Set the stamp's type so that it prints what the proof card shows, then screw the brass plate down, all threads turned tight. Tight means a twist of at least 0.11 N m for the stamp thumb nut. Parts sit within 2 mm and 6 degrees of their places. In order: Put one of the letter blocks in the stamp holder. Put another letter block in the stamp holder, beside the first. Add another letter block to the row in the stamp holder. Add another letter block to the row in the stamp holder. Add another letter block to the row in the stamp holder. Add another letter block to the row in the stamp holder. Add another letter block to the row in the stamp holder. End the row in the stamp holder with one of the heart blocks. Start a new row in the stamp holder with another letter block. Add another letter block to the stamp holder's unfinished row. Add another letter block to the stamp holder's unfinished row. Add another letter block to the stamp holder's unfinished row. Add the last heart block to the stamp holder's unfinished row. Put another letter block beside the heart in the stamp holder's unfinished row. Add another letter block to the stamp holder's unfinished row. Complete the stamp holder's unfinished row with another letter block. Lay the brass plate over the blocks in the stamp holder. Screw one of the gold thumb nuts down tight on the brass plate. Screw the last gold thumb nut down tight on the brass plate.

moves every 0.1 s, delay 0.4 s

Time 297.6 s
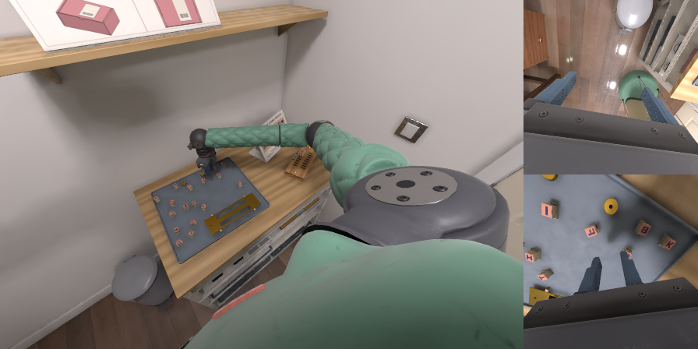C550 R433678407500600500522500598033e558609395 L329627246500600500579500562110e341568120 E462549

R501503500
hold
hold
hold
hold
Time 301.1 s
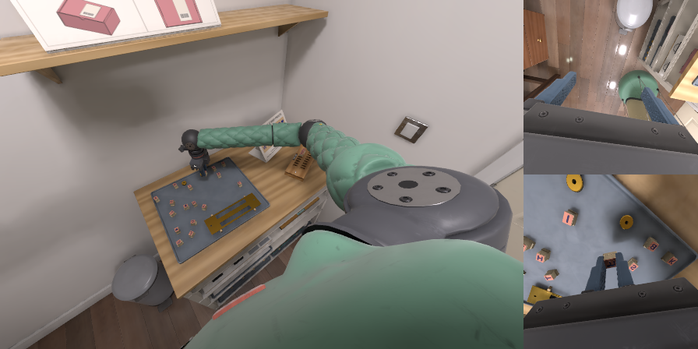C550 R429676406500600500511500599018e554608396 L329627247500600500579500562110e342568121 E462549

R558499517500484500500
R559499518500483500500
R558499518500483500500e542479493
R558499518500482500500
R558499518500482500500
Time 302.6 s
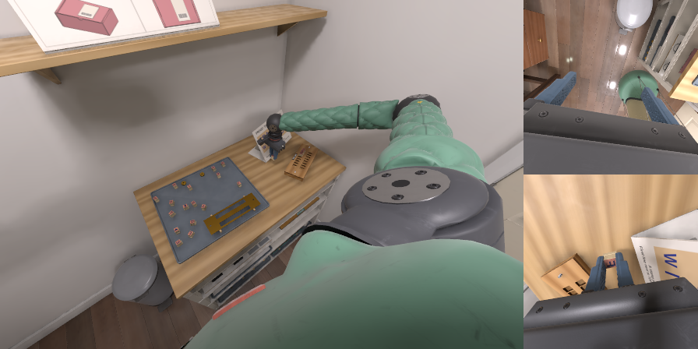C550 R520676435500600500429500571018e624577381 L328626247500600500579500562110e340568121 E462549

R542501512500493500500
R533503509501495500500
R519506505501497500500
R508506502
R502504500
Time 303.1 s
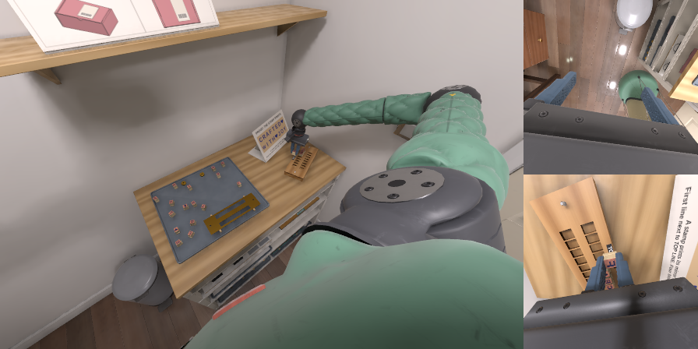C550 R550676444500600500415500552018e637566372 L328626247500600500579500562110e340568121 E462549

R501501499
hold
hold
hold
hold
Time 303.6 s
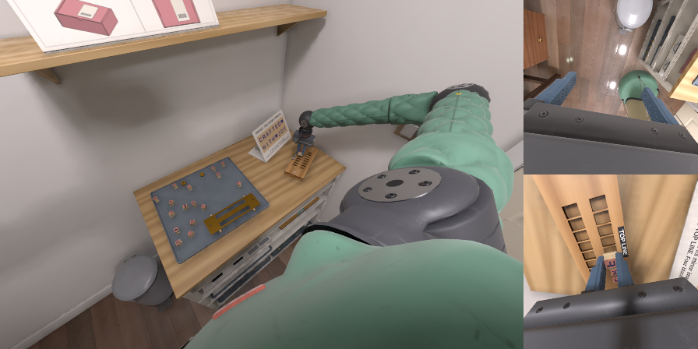C550 R557679447500600500413500549018e639564370 L328626247500600500579500562110e340568121 E462549

hold
R498499499
hold
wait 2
R501500498
R501504498
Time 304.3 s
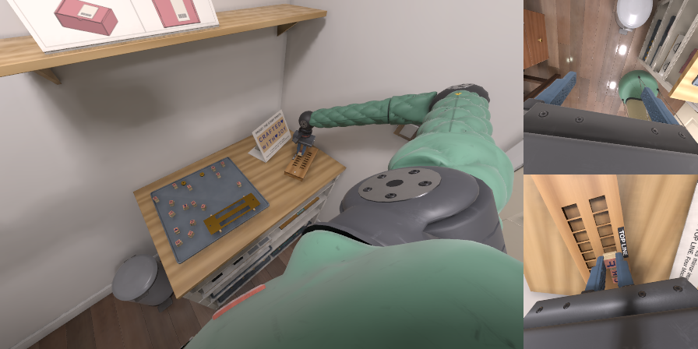C550 R557680446500600500413500549018e639565370 L328626247500600500579500562110e340568121 E462549

R501507499
R500508499
R500506499e493504506
R500504499
R500503500
R500504498
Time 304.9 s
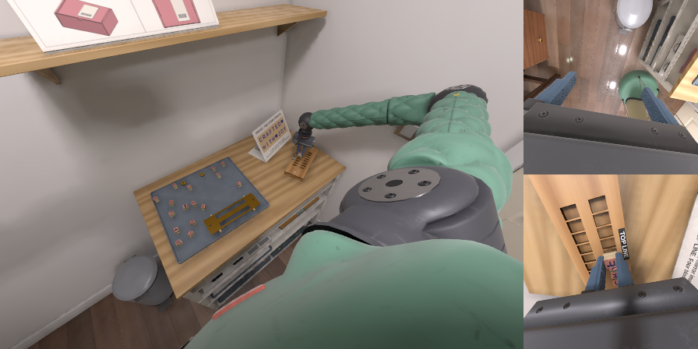C550 R557682446500600500413500549018e638566370 L328626247500600500579500562110e340568121 E462549

R500503499
R500503499
hold
hold
R500499499500500500510
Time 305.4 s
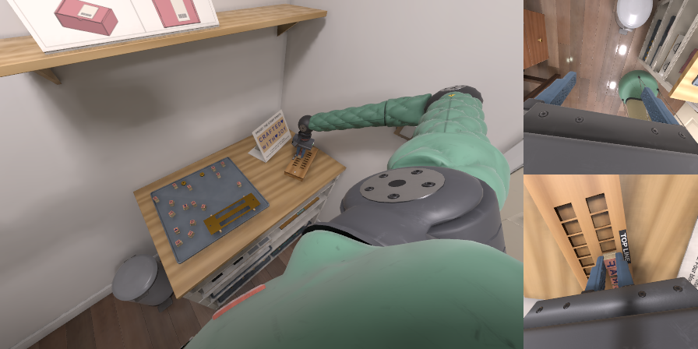C550 R557685446500600500413500549018e637566371 L328626247500600500579500562110e340568121 E462549

R500499499500500500509
hold
hold
R500498499
R500496499
R500493499
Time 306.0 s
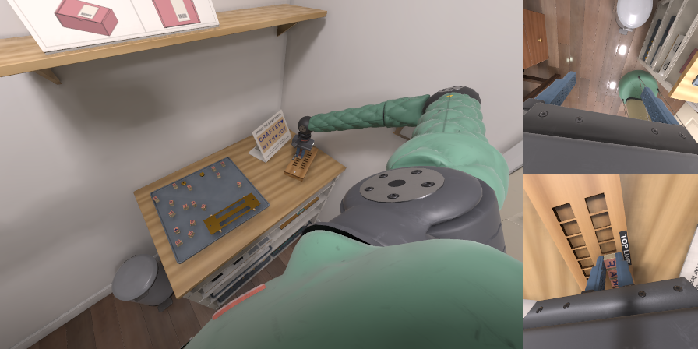C550 R557686446500600500413500549019e637567372 L328626247500600500579500562110e340568121 E462549

R500486498
R498481497500500500506
R491481494
R482485489500502500500
R470490483500504500500
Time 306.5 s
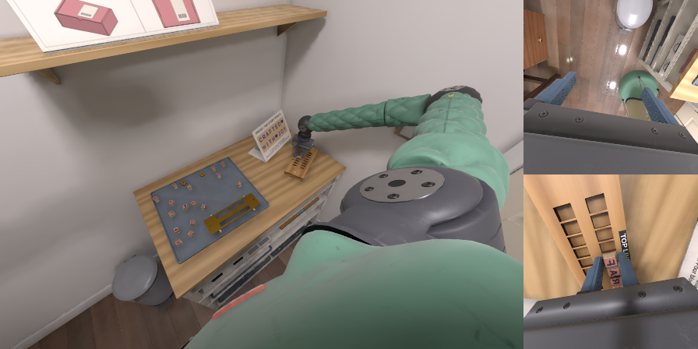C550 R557685446500600500413500549027e637567371 L328626247500600500579500562110e340568121 E462549

R460495476500506500500
R453498472500508500500
R447499469500510500500
R445498468500513500500
R446498468500515500500e473521517
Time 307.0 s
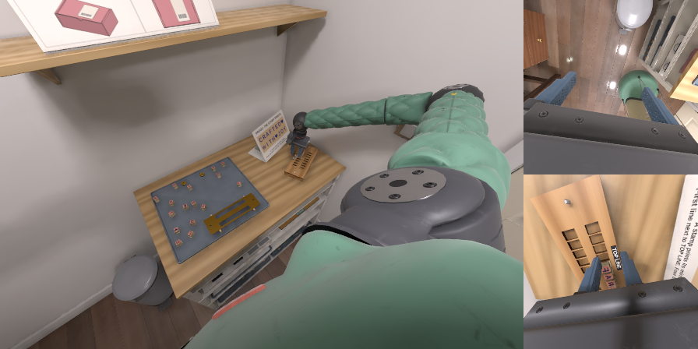C550 R547678441500600500415500552033e637565371 L328626247500600500579500562110e340568121 E462549

R447499468500517500500e471519518
R447499469500518500500e469523517
R446499468499519501500e465526517
R448499469499519501500
R447499468500520500500
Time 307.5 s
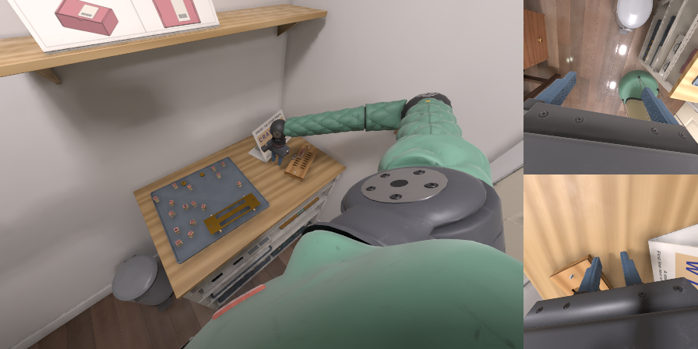C550 R519678425500600500429500571033e628574378 L328627247500600500579500562110e340568121 E462549

R448498469500520500500
R447499468500519500500
R448499469500519500500
R448499469500519500500e450526511
R447499469500519500500
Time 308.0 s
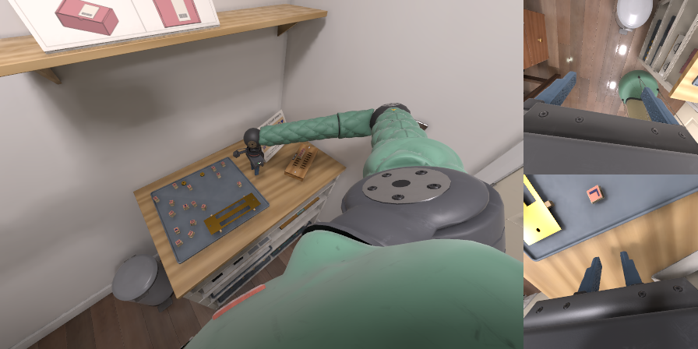C550 R489678408500600500460500592033e611587386 L328627247500600500579500562110e340568121 E462549

R448498470500519501500
R448498469500520501500
R447499468500520500500
R448499470500519500500
R447499468500518501500e441523496
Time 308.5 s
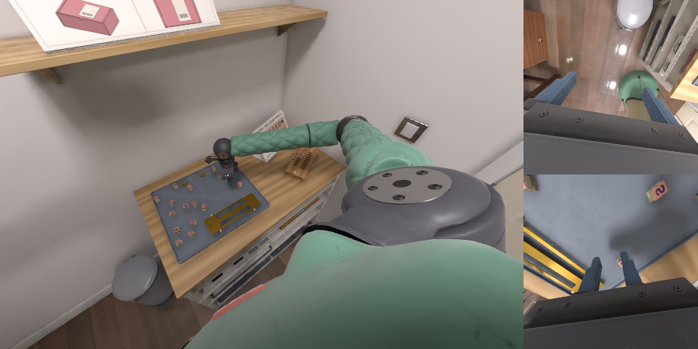C550 R460678391501600500495500600033e587601392 L329627247500600500579500562110e341568121 E462549

R448499469500517501500e441520494
R447499469500515500500
R448498469500513500500
R450498471501510501500
R453499472501508501500
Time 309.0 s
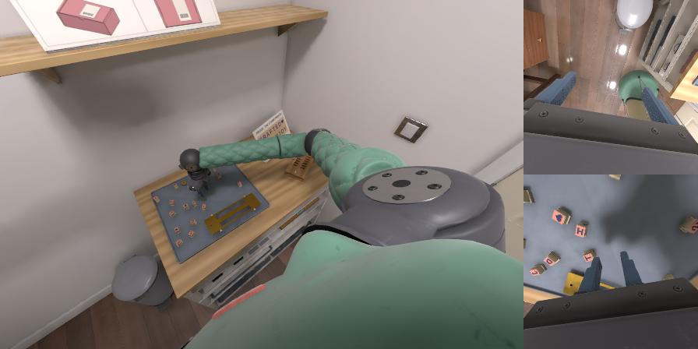C550 R431678375500600500531500595033e559615392 L329627247500600500579500562110e341568121 E462549

R463501477500506500500e455508487
R472504483500504500500e464505489
R483506490
R493507495
R499505498500500501500
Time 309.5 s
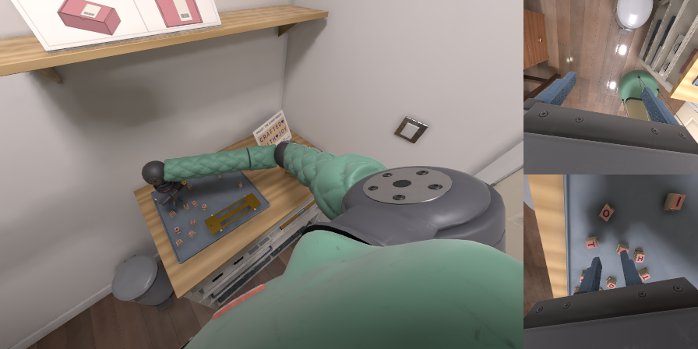C550 R404678359500600500550500587033e530625386 L330627247500600500579500562110e342568121 E462549

R501503499
hold
hold
hold
hold
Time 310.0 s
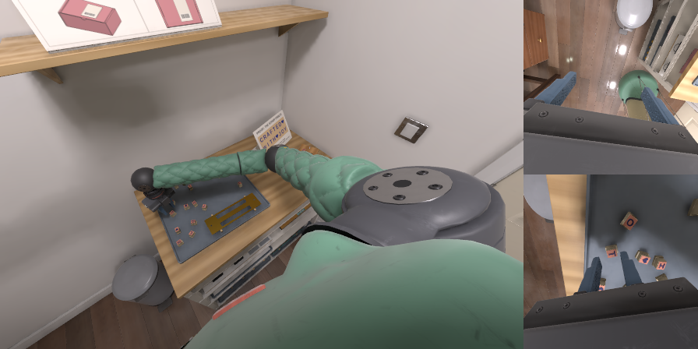C550 R397682355500600500552500585033e521627382 L330627247500600500579500562110e342568121 E462549

R502498500
R503498501
R503499501
hold
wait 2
R502502500
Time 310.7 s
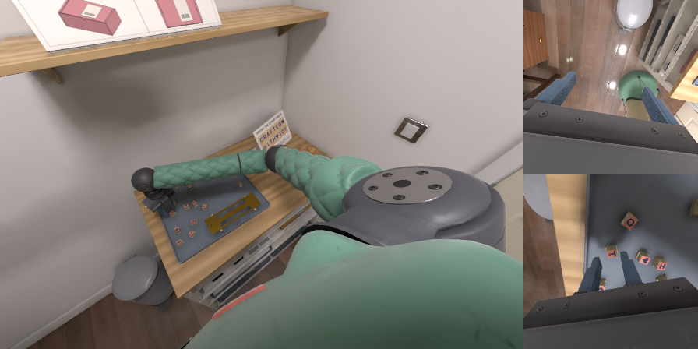C550 R397682356500600500552500586033e521627382 L330627247500600500579500562110e342568121 E462549

R502507500
R501513500
R501516500500500500495
R501515500
R501510500
R501504499
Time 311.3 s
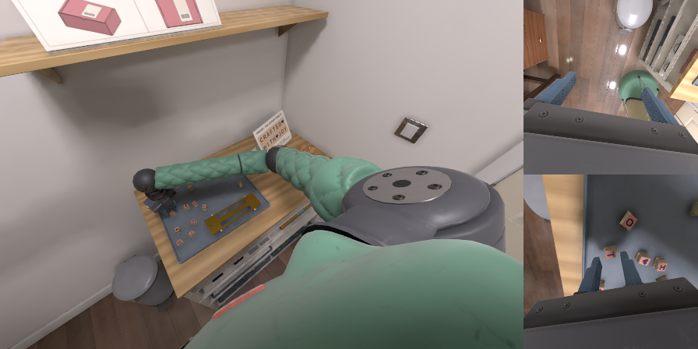C550 R397684356500600500552500586033e521628382 L330627247500600500579500562110e342568121 E462549

hold
hold
R501498500500500501481
L502498497
hold
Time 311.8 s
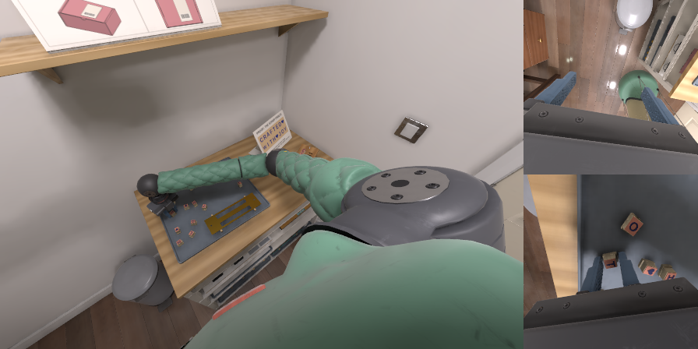C550 R397691356501600500552500586028e521630380 L330627247500600500579500562110e342568121 E462549

hold
hold
hold
hold
hold
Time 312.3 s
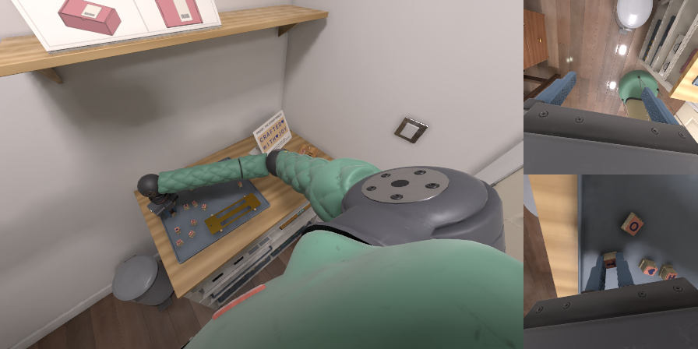C550 R397691356500600500552500586018e522630380 L330627247500600500579500562110e342568121 E462549

R502495500
R502489500
R502478500
R504470501
R511469505500499499500e502487510
R520475511500498499500e511486513
R533483518500496500500
R544494523499493500500
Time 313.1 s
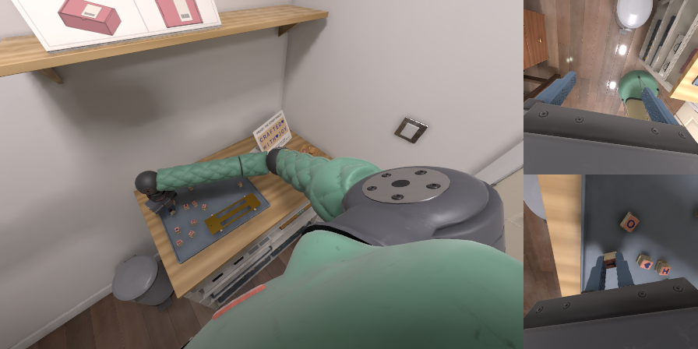C550 R398684356500600500552500585018e522629381 L330627247500600500579500562110e342568121 E462549

R553498528499490500500
R557499530500488500500
R557499531500485500500e553480511
R558499532500483500500e554476510
R557498531500482500500
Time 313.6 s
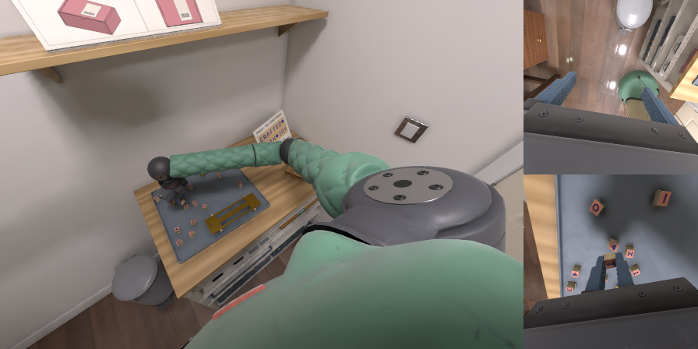C550 R414675365500600500544500590018e535622388 L330626247500600500579500562110e342568121 E462549

R559499532500480499500
R558499531500479499500
R558499531500479500500
R558499531500480500500
R558499531500480500500e546472494
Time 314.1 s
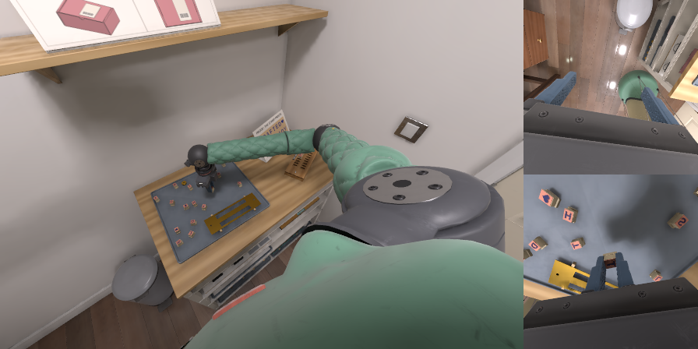C550 R444675381500600500515500599018e567611393 L329627247500600500579500562110e341568121 E462549

R557499531500480500500e543471493
R558499531500480500500e542473490
R559499532500479500500e540474488
R559499531500479500500e537474487
R558499531500479500500
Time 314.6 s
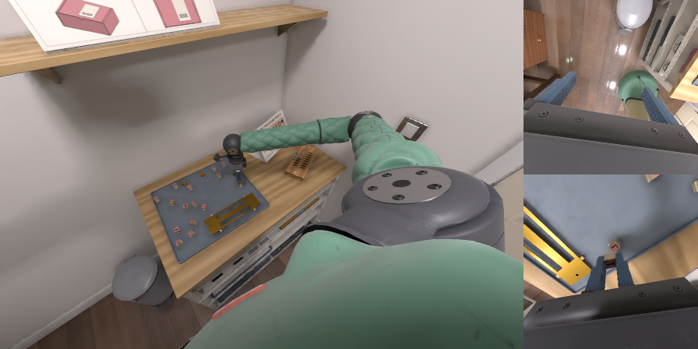C550 R475676398500600500476500597018e596596390 L329627247500600500579500562110e341568120 E462549

R559499532500479500500
R558499531500480500500
R557499531500481500500
R557499531500483500500
R558499531501485500500
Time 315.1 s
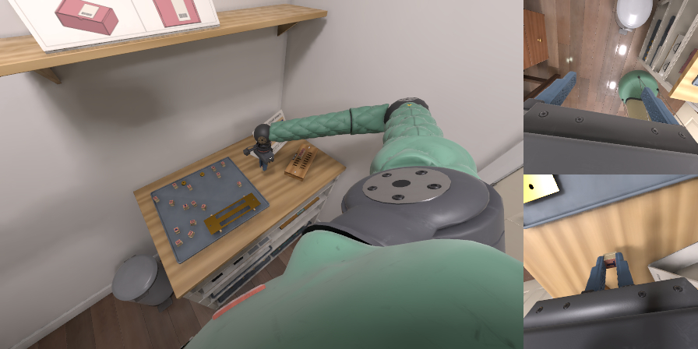C550 R506675415500600500440500580018e619580383 L328626247500600500579500562110e341568121 E462549

R555499529501488500500
R551499527500491500500
R542500523500493500500
R533503517501495499500
R519505509
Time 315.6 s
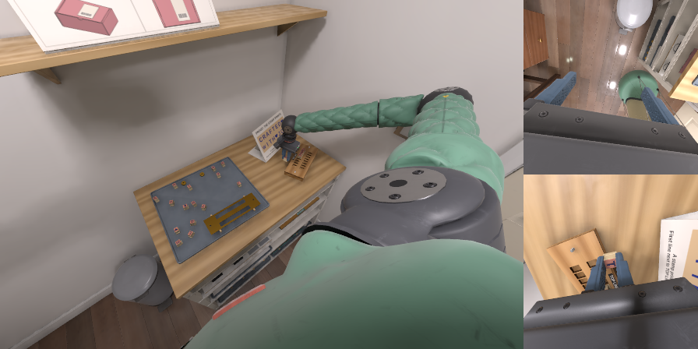C550 R537676432500600500418500557018e635568374 L328626247500600500579500562110e340568121 E462549

R508506504
R503504501500500500500
R500501499
hold
hold
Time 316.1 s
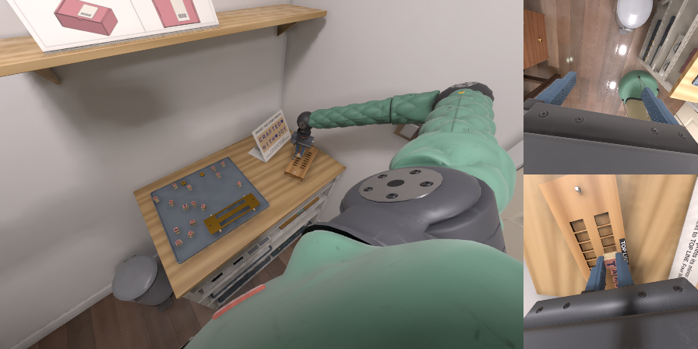C550 R555678442500600500413500549018e640563369 L328626247500600500579500562110e340568121 E462549

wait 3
R499499498
R498498498
R499498498
hold
hold
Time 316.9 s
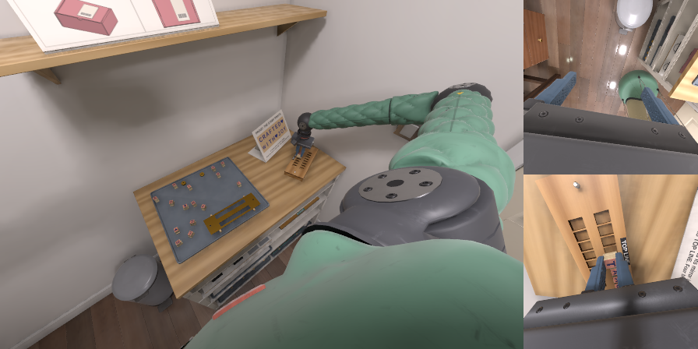C550 R555679442500600500413500549018e639564369 L328626247500600500579500562110e340568121 E462549

R501501499
R501505499
R500508499
R500508499
R501506499
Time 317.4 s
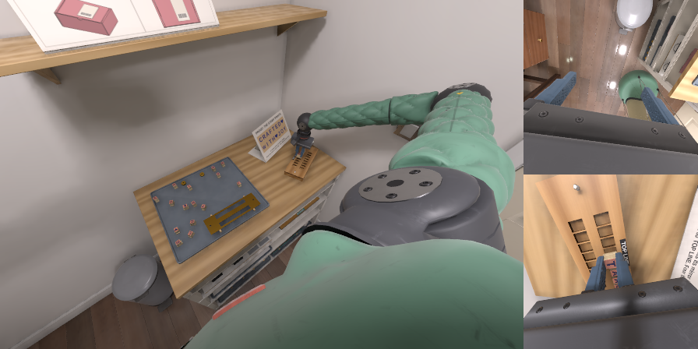C550 R555679442500600500413500549018e639564369 L328626247500600500579500562110e340568121 E462549

R501505499
R500504499
R500503499
R500503499
R500503499
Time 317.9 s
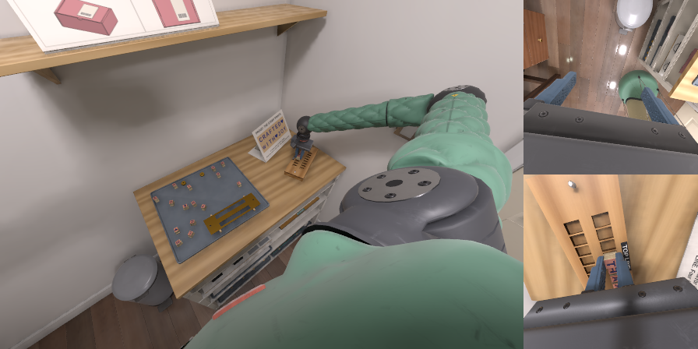C550 R555684442500600500413500549018e638566370 L328626247500600500579500562110e340568121 E462549

hold
hold
R500500499500499500510
R500500499500499500509
hold
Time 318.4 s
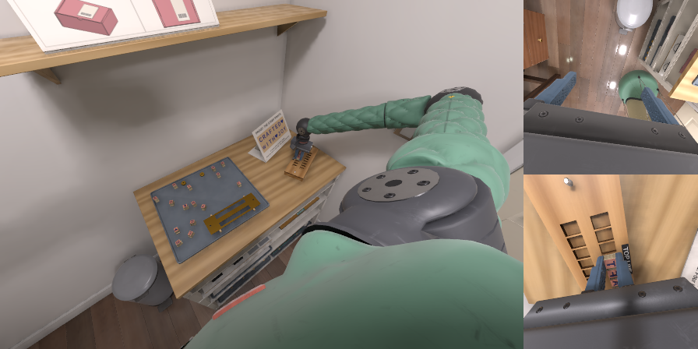C550 R555686442500600500413500549018e638567371 L328626247500600500579500562110e340568121 E462549

hold
R500497499
R500495499
R500493499
R500487498
R498481497500501500506
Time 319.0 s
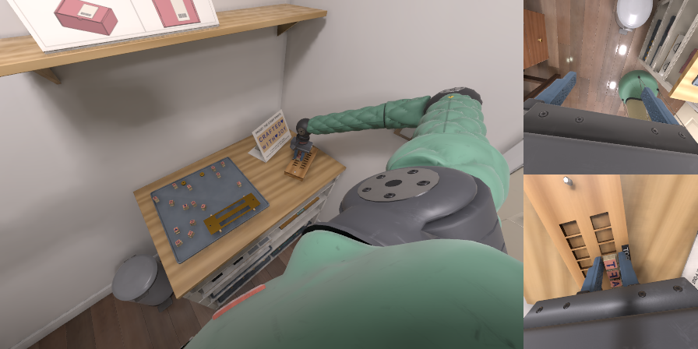C550 R555687442500600500413500548027e637567371 L328626247500600500579500562110e340568121 E462549

R493480492
R486484486500502500500
R475491477500505500500e494503505
R465496469500507500500e491505508
R458498464500509500500
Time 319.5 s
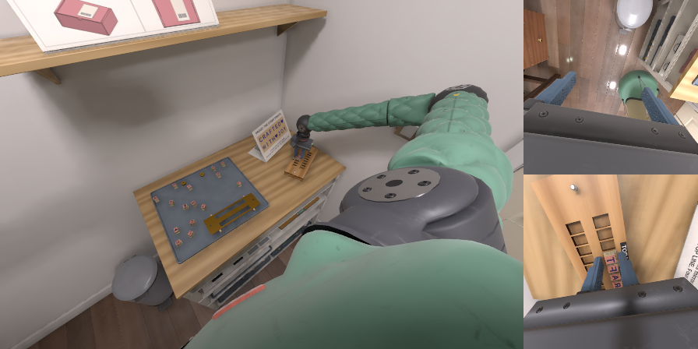C550 R554681441500600500413500549027e639565370 L328626247500600500579500562110e340568121 E462549

R455498460500512500500
R454498459500515500500
R453499458500518500500
R454499458500520500500
R454499458500522501500
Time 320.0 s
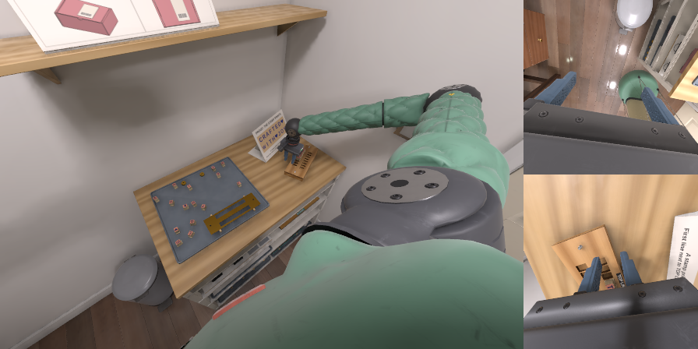C550 R536678427500600500420500560033e637566372 L328626247500600500579500562110e340568121 E462549

R454499459499523501500
R453499459499523500500
R454499459500523500500e465527516
R454499459500523500500
R455499460500523500500
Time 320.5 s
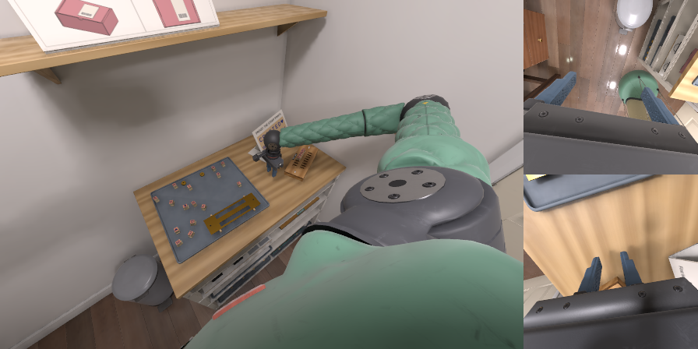C550 R511678404500600500447500585033e628576378 L328626247500600500579500562110e340568121 E462549

R454499459500523500500
R453499459500523501500
R454499459500523501500
R455499459500523500500e449534506
R454499458500523500500
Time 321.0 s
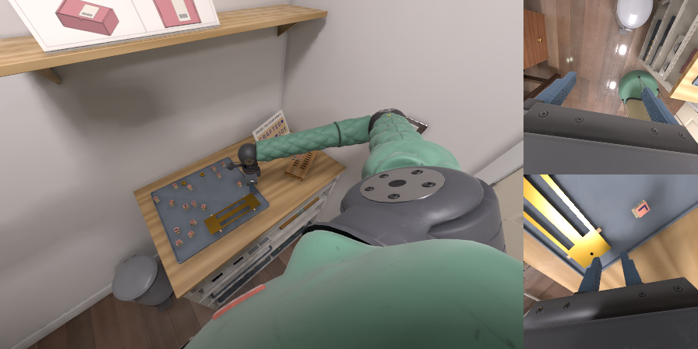C550 R485678382500600500488500599033e610591385 L329627247500600500579500562110e341568121 E462549

R454499459500523500500
R455499459499523501500
R455498460500521501500
R454499459500520500500e440532490
R454499459500518500500e439529488
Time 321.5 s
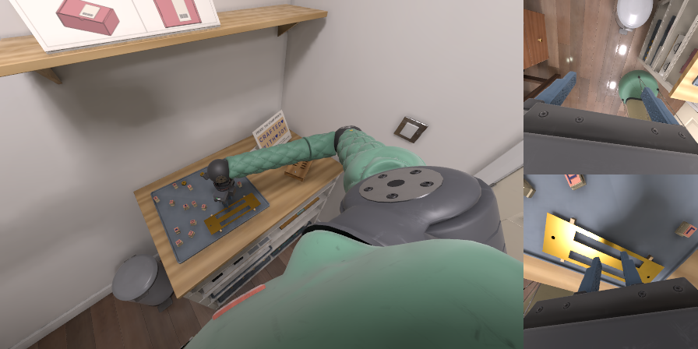C550 R460678360500600500531500595033e585610389 L329627247500600500579500562110e341568121 E462549

R456499460500515501500
R457499460500512501500
R459499463500510500500
R467501470500507500500
R475504477500504501500 L502498498
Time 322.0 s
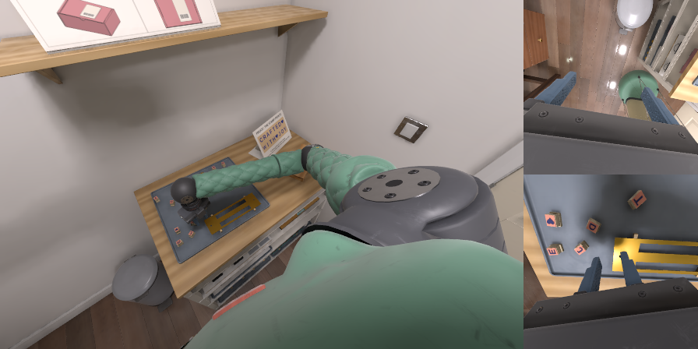C550 R435678339500600500563500577033e555628384 L329627247500600500579500562110e341568121 E462549

R486507488500502501500e480505492
R495507494
R499505498
R501502499
R501500500
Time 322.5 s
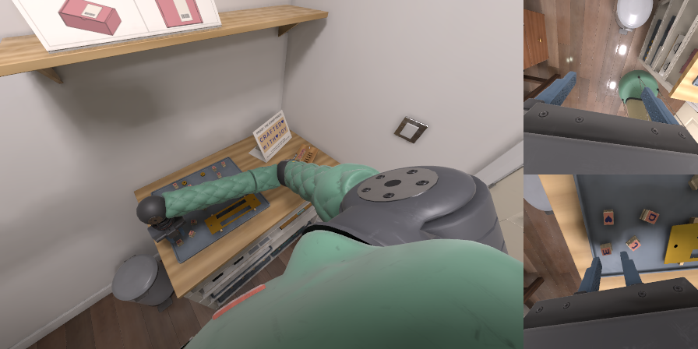C550 R416680323500600500574500567033e532640375 L330627247500600500579500562110e342568121 E462549

hold
hold
hold
hold
hold
